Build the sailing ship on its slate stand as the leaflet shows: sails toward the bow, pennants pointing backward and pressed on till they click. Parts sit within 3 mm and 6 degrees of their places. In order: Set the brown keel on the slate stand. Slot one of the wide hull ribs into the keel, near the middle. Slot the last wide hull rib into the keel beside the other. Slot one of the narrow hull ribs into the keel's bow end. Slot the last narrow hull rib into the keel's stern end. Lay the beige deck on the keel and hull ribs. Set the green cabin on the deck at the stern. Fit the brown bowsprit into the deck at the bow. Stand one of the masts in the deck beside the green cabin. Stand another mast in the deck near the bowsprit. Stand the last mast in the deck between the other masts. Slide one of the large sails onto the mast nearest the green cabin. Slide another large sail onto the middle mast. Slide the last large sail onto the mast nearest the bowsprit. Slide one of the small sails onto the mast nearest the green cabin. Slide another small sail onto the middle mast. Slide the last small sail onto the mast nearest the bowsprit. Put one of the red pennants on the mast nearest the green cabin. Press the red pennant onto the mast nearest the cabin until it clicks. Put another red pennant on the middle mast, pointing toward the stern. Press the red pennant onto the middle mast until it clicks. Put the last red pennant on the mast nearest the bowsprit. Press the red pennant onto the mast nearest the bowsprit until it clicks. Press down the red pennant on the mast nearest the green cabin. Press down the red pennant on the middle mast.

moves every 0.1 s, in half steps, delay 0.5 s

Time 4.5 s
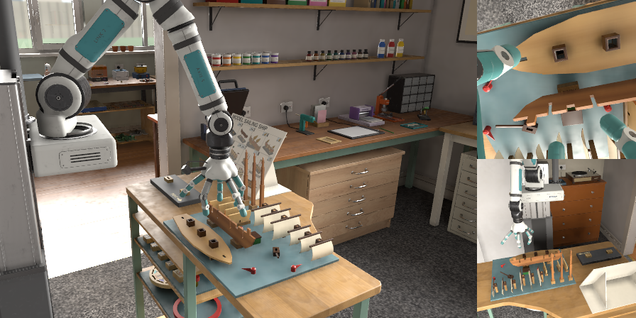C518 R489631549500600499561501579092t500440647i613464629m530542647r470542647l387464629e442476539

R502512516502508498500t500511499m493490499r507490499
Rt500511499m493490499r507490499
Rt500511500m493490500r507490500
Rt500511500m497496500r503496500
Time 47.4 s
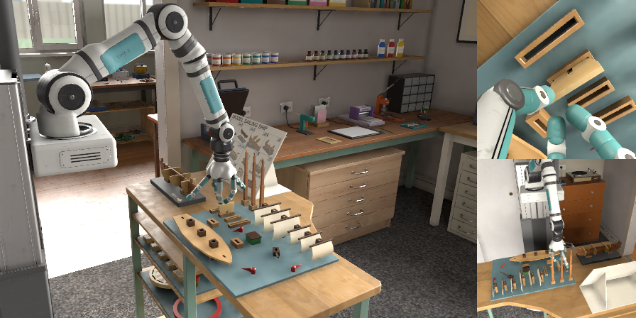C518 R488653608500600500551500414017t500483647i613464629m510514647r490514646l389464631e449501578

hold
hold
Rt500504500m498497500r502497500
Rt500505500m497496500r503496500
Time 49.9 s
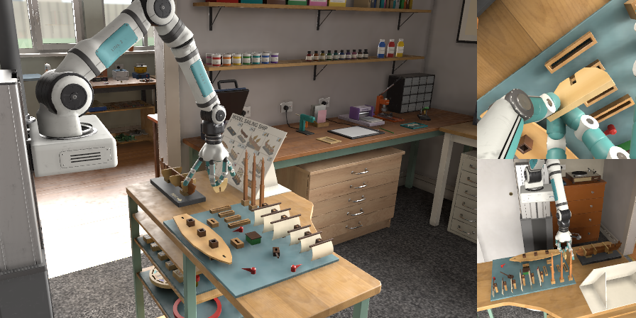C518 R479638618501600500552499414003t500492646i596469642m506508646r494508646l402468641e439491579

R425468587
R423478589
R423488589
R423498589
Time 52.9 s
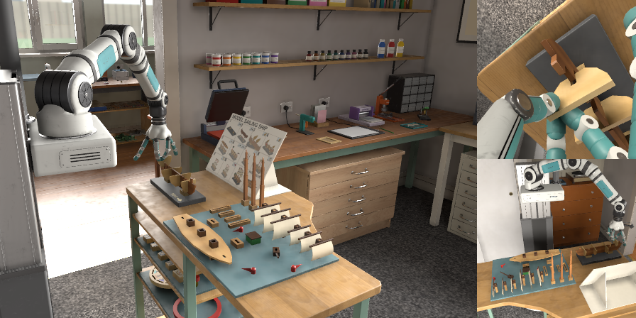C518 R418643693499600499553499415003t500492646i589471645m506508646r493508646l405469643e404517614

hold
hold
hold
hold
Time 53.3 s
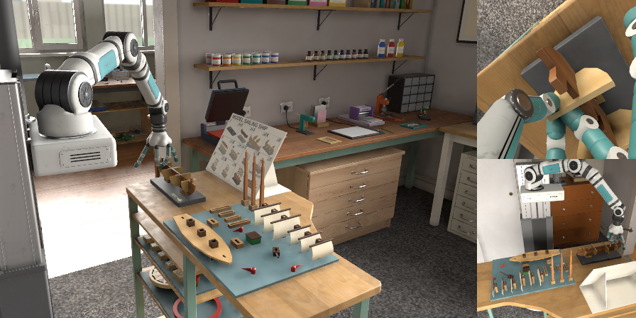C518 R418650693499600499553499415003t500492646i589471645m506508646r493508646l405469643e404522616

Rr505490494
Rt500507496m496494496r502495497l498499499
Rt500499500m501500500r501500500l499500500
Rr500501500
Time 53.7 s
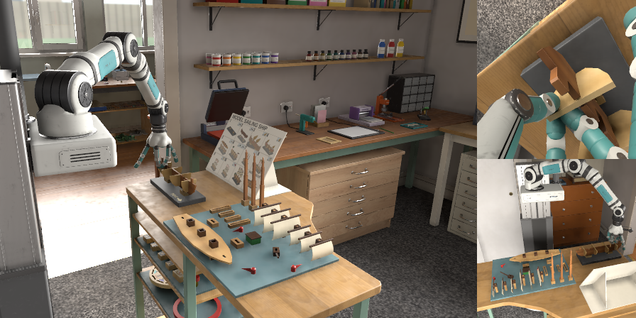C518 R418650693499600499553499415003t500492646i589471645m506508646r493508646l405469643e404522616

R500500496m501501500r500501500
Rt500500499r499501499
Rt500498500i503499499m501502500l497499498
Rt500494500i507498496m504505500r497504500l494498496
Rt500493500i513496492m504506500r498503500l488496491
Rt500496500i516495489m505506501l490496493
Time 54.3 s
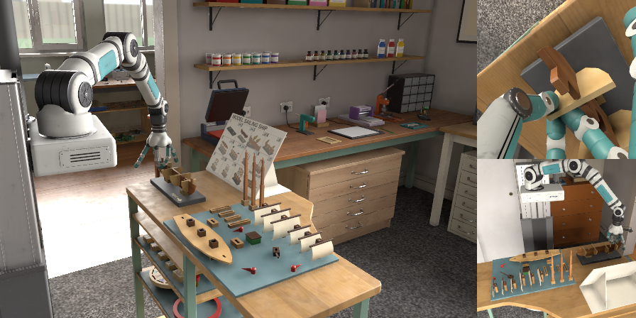C518 R418650693499600499553499415006t500490647i589471645m506509647r493509647l405469643e404522616

Rm506506502l487495490
R500482498i510497492m506505502
R500458498i507498494m506505502l495498495
R500456498m503501501l496499496
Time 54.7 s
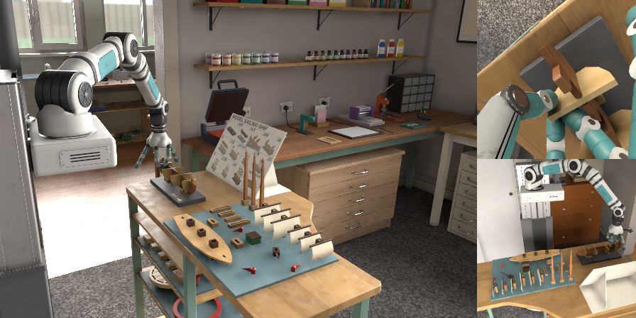C518 R418650692499600499553499415009t500487647i592470644m507510646r491511646l405470644e404522616

R498476498i503499497m498498500l496499496
Rm497497500l496499496
Rm497497500
Rt500499500m499499500r500501501
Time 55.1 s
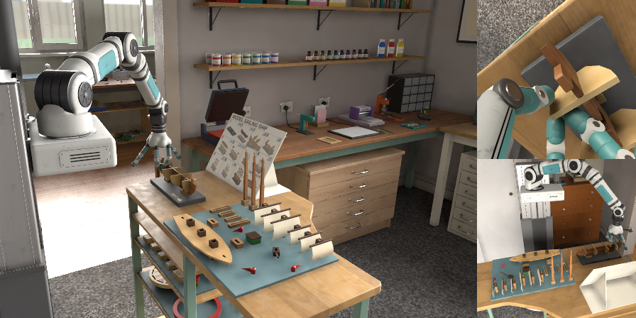C518 R418649692499600499553499415018t500483647i607465634m510515646r490513646l393465635e404521615

R511490471500490500500t500496500m502503500r498504501
R529478430500476500500t500492500m504506500r496507500
R544474400500468500500t500490500m506508500r494509500
R547482386500462500500t500489500m507509500r493510500
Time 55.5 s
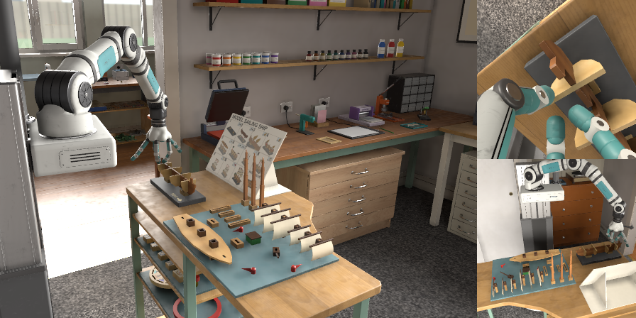C518 R418644693499600499553500415019t500483647i612464629m511515647r490513646l393465634e404517614

R547488384500460500500t500489500m507510500r493510500
R547488384500460500500t500489500m507510500r493510500
R549488384500462500500t500489500m507510500r493510500
R549490384500462500500t500489500m507510500r493510500
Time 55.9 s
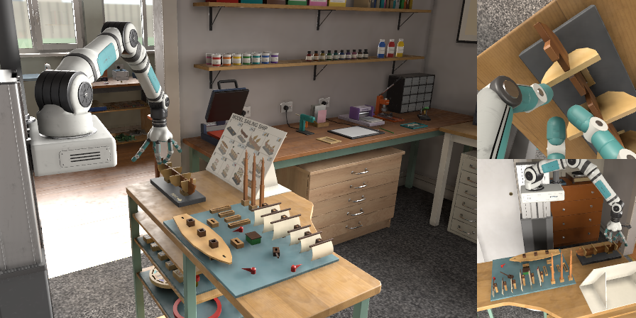C518 R421642686499600499560499420024t500479647i612463629m512516647r488516647l394465635e406511612

R549492384500460498500t500488500m508510500r493510500
R549496384498460498500t500488500m507510500r493510500
R549500384498460500500t500488500m507510500r493510500
R549506384498460500500t500489500m507510500r493510500
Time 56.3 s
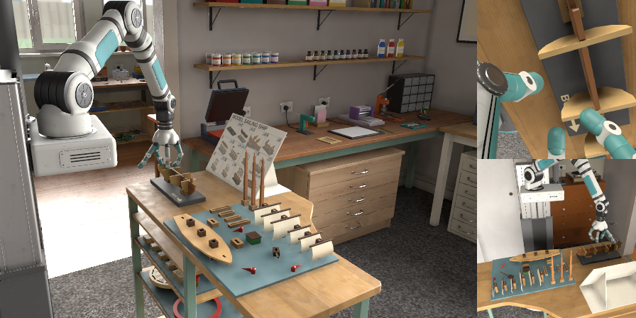C518 R432639662499600500580500440051t500466647i612463629m519527647r480527646l394465635e412497602

R547512384500460500500t500489500m507510500r493510500
R547518386500462500500t500489500m507510500r493510500
R549522386500462498500t500489500m507510500r493509500
R549526386498460498500
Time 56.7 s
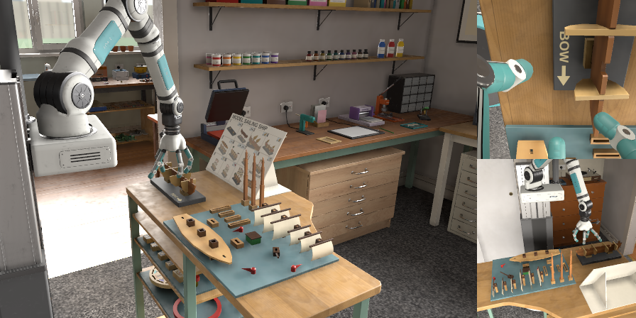C518 R442638638500600500594500466079t500451647i612463629m528538647r472539647l394465635e419488591

R547528386498460500500
R547528386500462500500
R547528386500462500500r499501500
R547528388498462498500
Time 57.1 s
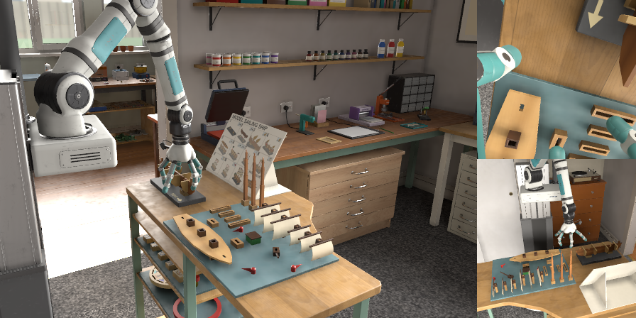C518 R453641614499600500600501494108t500438647i612463629m536550647r464550647l394465635e428485582

R544532394498462498500
R542536401500466500500
R531530431500476500500
R515514467
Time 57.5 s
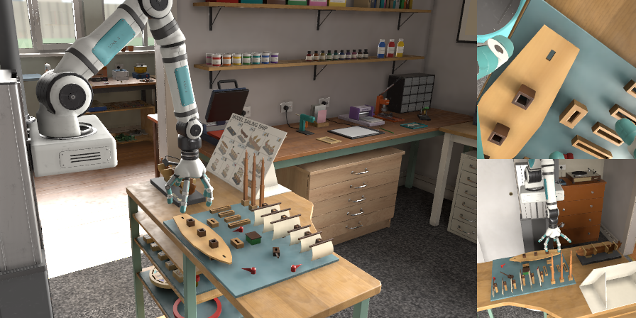C518 R463647590499600500597501523123t500430647i612463629m541557647r460556647l394465635e440487572

hold
hold
hold
hold
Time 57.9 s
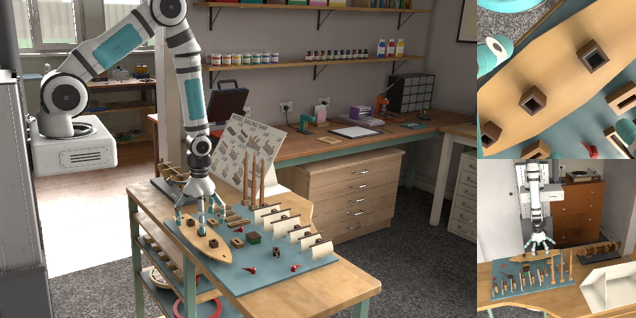C518 R474655566499600501587501550123t500430647i612463629m541557647r459556647l394465635e455493556

hold
hold
hold
hold
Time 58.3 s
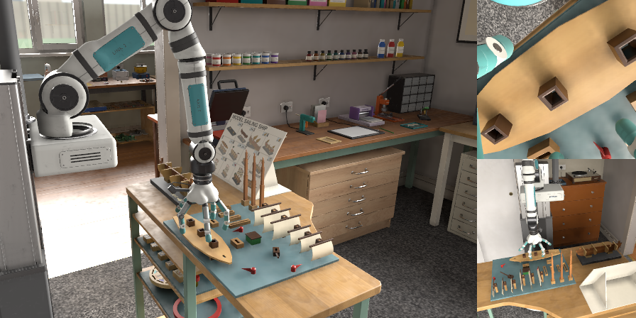C518 R475656564500600500585500552123t500430647i612463629m541557647r459556647l394465635e455493556

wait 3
R498524498
R498546498
R500544500
R500528500
R498512498500500498500
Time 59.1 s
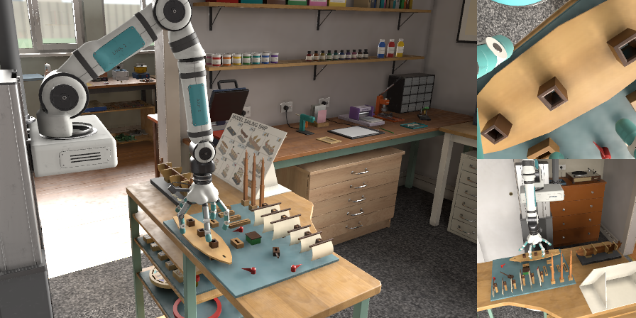C518 R475656564500600500585500552123t500430647i612463629m541557647r459556647l394465635e455493556

hold
R498498498l495498496
hold
hold
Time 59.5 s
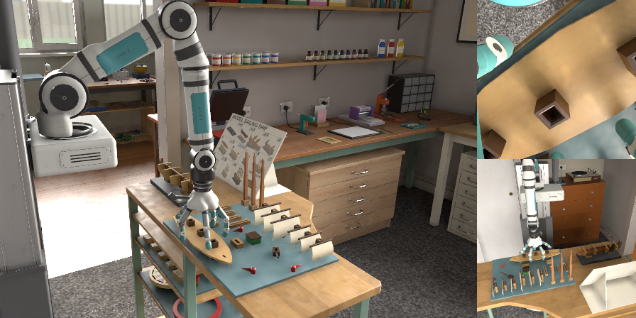C518 R475663564499600500585501552123t500430647i612463629m541557647r459556647l394465635e459500558

Rt500510500m495492500r506492500l494498495
hold
Rm495493500
Rm497496500
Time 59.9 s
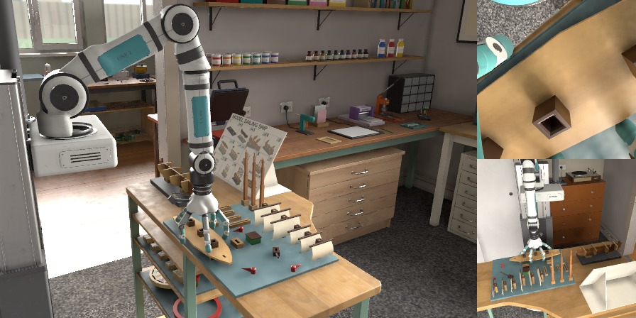C518 R475665564500600500585500552123t500430647i612463629m541557647r459556647l393465635e460501558

Rt500506499m497496500r503495500
Rt500509498m496494499r504493499
Rt500510498m496493499r504492499
Rt500512498m496492499r504491499
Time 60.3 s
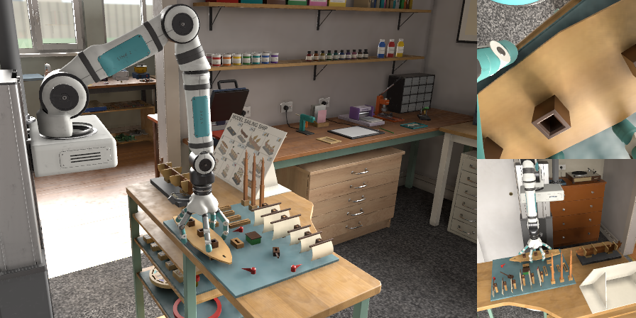C518 R475665564500600500585500552110t500437647i612463629m538552647r463551647l388463630e460501558

Rt500513498m496491499r504491499
Rt500514499m497490499r504490499
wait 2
R500482498
R497464506
R484452545
R470448586
R464450609
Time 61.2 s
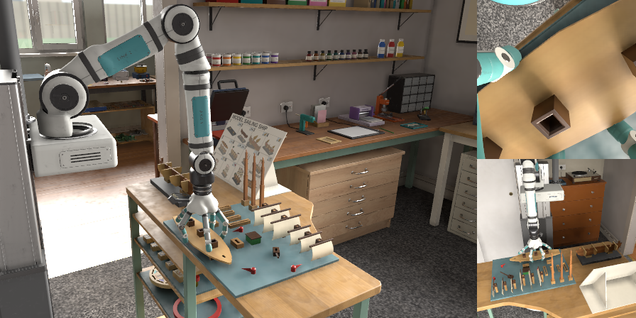C518 R475665564500600500585500552104t500440646i612463629m535549646r465549646l386463628e460501558

R463452613
R463452613
R463452613
R463454613
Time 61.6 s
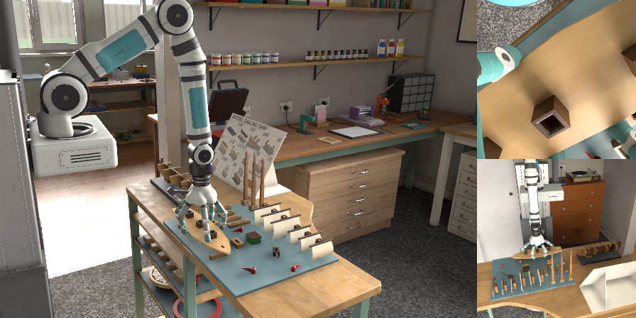C518 R472656573500600500585500552104t500440646i612463629m535548646r465549646l386463628e452494563

R463454613
R463452613
R463452613
R463454613502498502500
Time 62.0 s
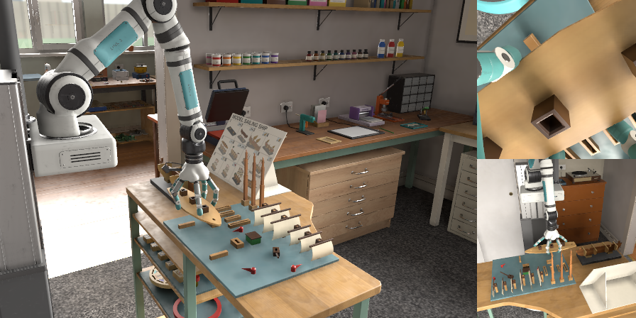C518 R465647594501600499585500552104t500440646i612463629m535548646r465549646l386463628e442489573

R463458613
R461472615
R461490617
R461512617
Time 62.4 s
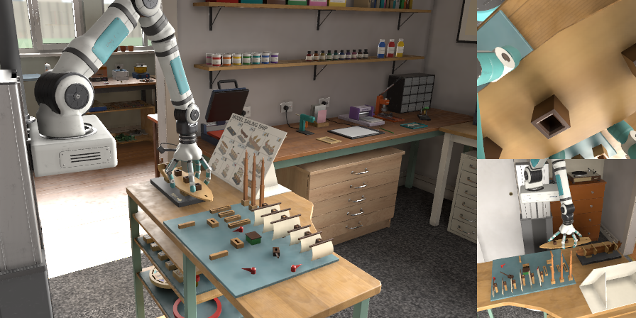C518 R457638619501600499585500552104t500440646i612463629m535548646r465549646l386463628e429485581

R463530613
R466546601
R470550584
R481532548
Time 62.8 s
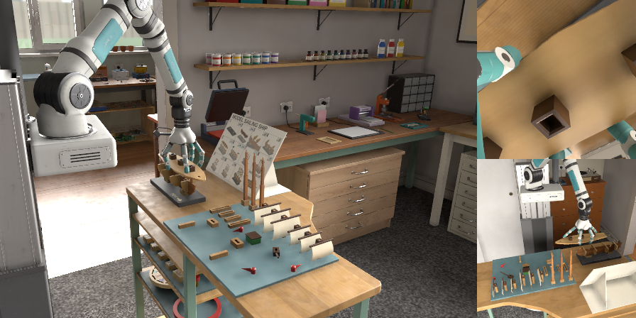C518 R449631644500600499585500553104t500440646i612463629m535548646r465549646l386463628e420486589

hold
hold
hold
hold
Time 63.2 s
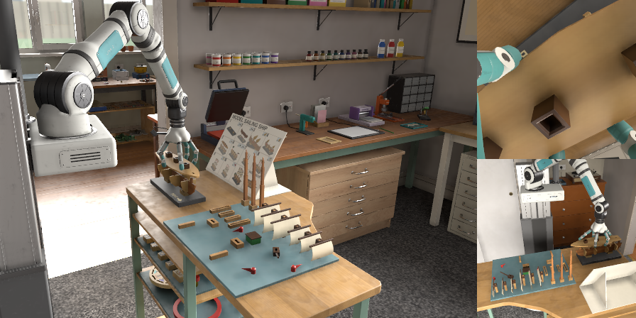C518 R442639667500600499585501553104t500440646i612463629m535548646r465549646l386463628e416499601

hold
R500502498
R500506498
R500508498502500498500
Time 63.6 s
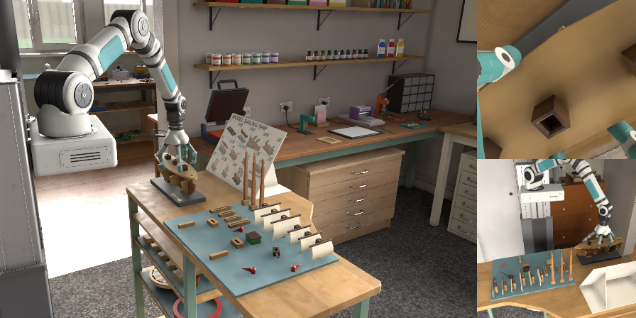C518 R440642671500600500585500553104t500440646i612463629m535548646r465549646l386463628e416505605

R498510498
hold
R498504496
hold
hold
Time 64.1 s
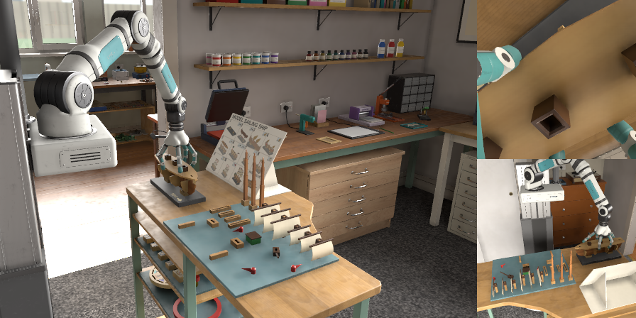C518 R440643672500600500585500553104t500440646i612463629m535548646r465549646l386463628e416505606

R498490496
R498478496
R498480498
hold
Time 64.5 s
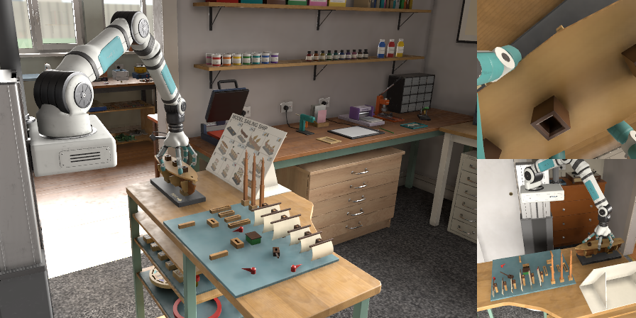C518 R440644672501600501585499553103t500440646i612463629m535548646r465548646l386463628e416506606

hold
R500496498
hold
hold
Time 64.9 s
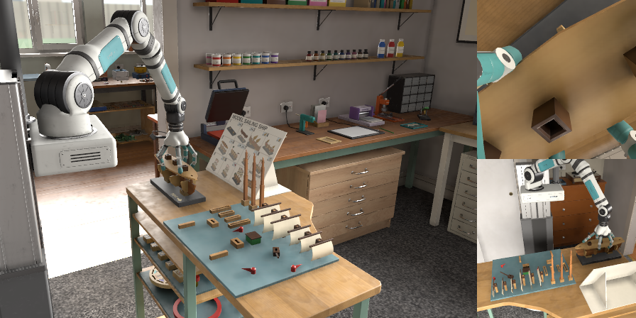C518 R440642672501600501585499553103t500440646i612463629m535548646r466548646l386463628e416505605

hold
R500496496
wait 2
R498496498
hold
R483492486
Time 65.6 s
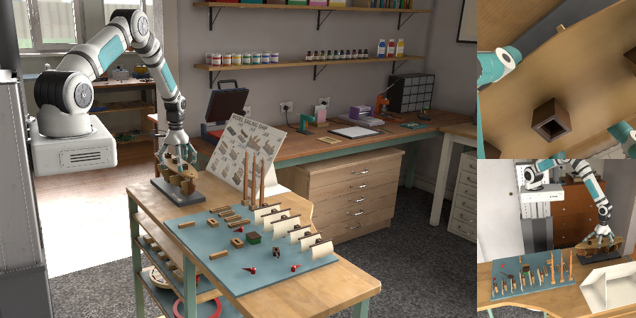C518 R440641672501600501585499553103t500440646i612463629m535548646r466548646l386463628e415504605

R455486470500500498500
R430486455502500496500
R417494448502500496500
R415504444502500496500
R417512446502498496500
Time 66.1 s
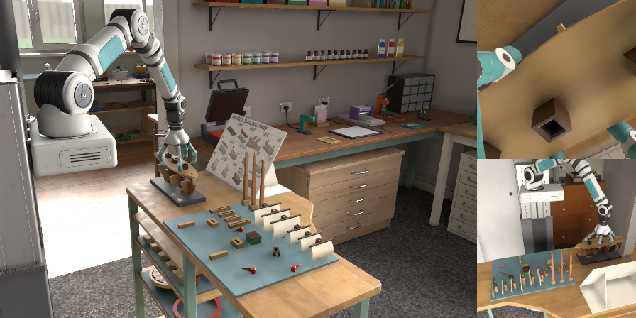C518 R440641671501600501585499553103t500440646i612463629m535548646r466548646l386463628e415504605

R436510458502498498500
R468504477
hold
hold
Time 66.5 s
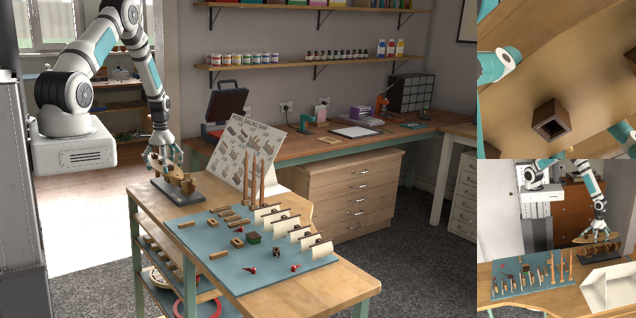C518 R425640662503600502585496553103t500440646i612463629m535548646r466548646l386463628e409496602

hold
hold
R521496512
R546496526
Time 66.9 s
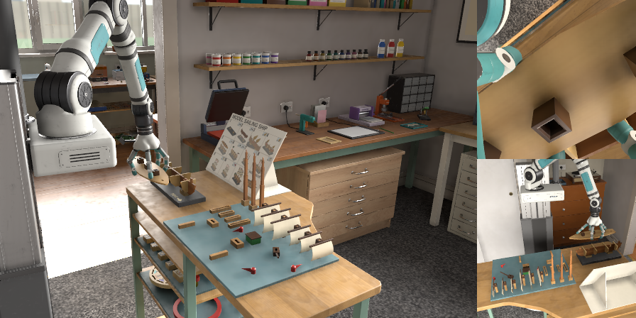C518 R415642656505600504584494553103t500440646i612463629m535548646r466548646l386463628e402492601

R557496534
R557496532502500498500
R555496533
R553496531
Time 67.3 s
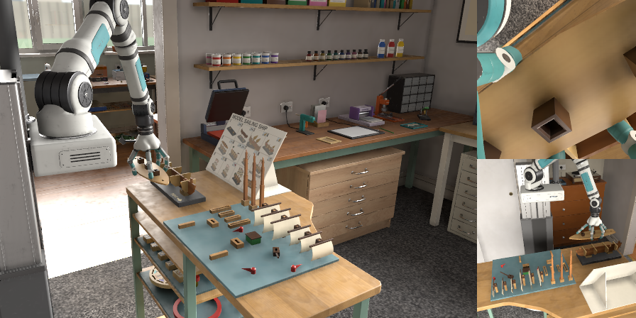C518 R415642656504600503584495553103t500440646i612463629m535548646r466548646l386463628e402492601

R553496531
R553496531
R538504522
R519510510
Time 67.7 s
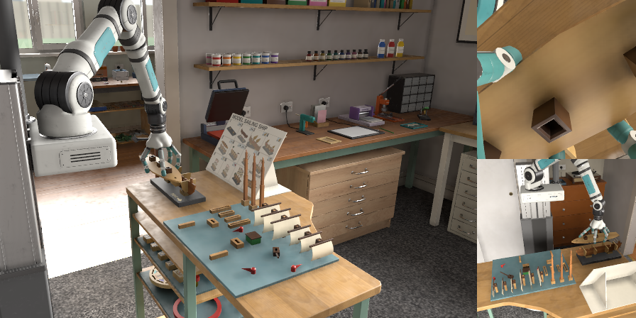C518 R427642663505600504584494553103t500440646i612463629m535548646r466548646l386463628e407496602

R506512503
R500510498502502498500
hold
R498500498t500501501m500500501r500499501
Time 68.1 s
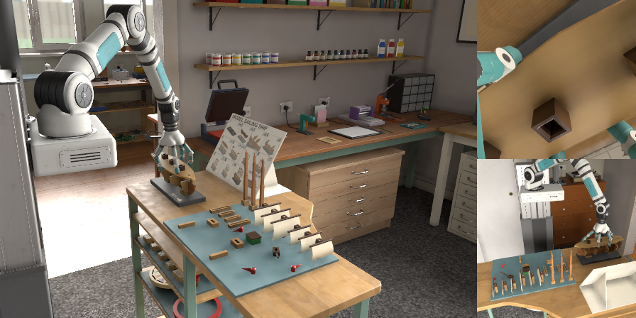C518 R439642671505600504584494553103t500440646i612463629m535548646r466548646l386463628e413501604

Rr499499501
Rt500502501m500499501
Rt500505501m499497501r499497501
R498498496t500507500m499496500r500495500
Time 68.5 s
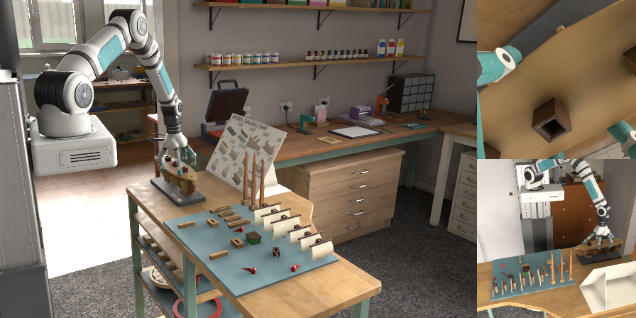C518 R440645671506600504585493553103t500440646i612463629m535548646r466548646l386463627e414504606

R498502496t500508499m499495499r500494500
R500512496506500503500
R500516496508500505500
R500516498t500502499m500498500r502499499
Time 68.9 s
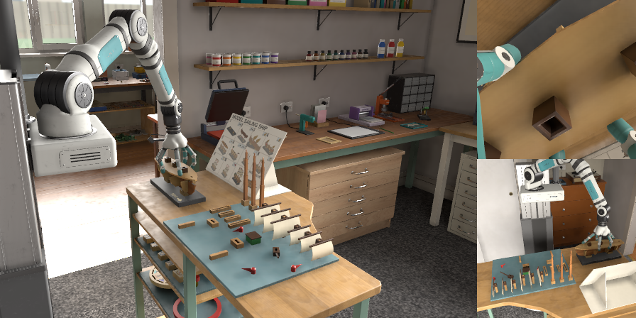C518 R440645672506600504585493553105t500439648i612463629m535549647r464549647l385463627e414505606

R500506498t500501499r503502498
R500500498m501499500r503503498
Rt500503499
Rt500505500m500499500r499501500
Rr498499501
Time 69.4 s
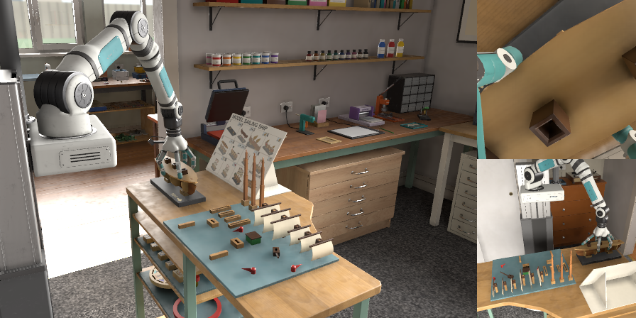C518 R440647671504600506585493553102t500441647i612463629m535548646r464547647l385462626e415506606

hold
R500500498498500504500
R500502498495500510500
R500504498493500513500
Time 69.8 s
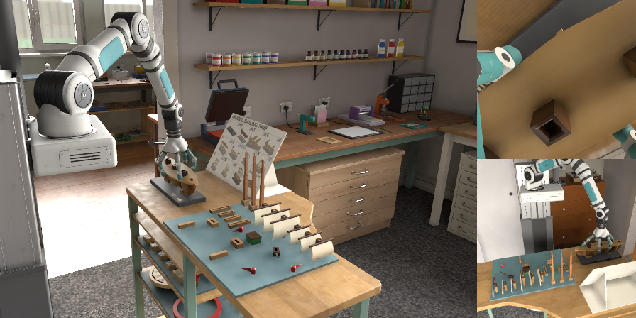C518 R440648671504600507585493552103t500440646i612463629m535548647r467549645l385462626e415506606

R498504498493500513500
Rt500500501m499499500
Rr500498501
Rt500499501m498498500
Rm498497500r500499500
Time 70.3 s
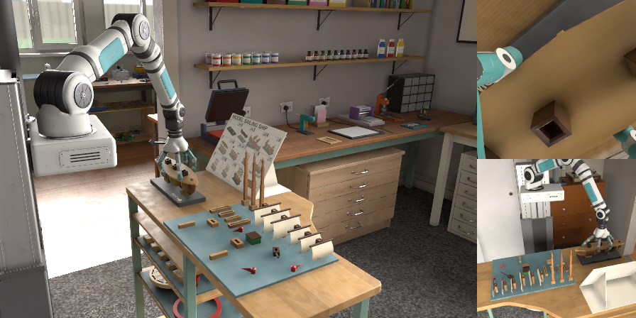C518 R440649671501600504585497552103t500441646i612463629m535549647r465549646l385463627e416508607

Rt500501500
Rt500503499
R500500498
hold
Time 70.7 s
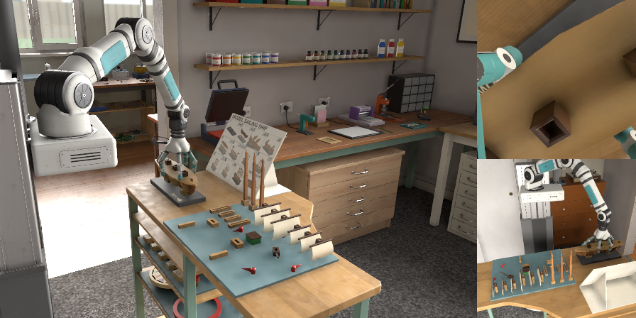C518 R440649671495600500585504552103t500440647i612463629m535549647r465548646l385462627e418510607

R498500498
Rt500501500m502502500
Rm503502500
Rt500502500m504503499
